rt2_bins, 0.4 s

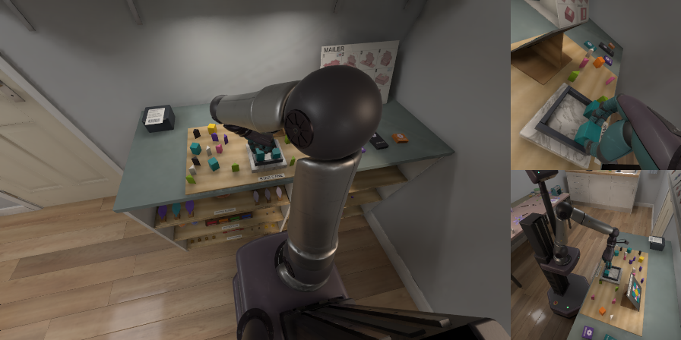R 453 27 915, 1 0 -100, -3 -100 0, 27, tips 15 24 124, 24 66 126, 7 67 125, -10 43 56, -22 42 50. Base. Head -12 54. Camera 13 139 1418, 57 -12 -81, -20 -98 0

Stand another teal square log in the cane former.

0 127 128 119 128 128 128 222 128 128 128 128 128 128 128 128 128 128 128 128 128 128 128 128 128 128 128 128
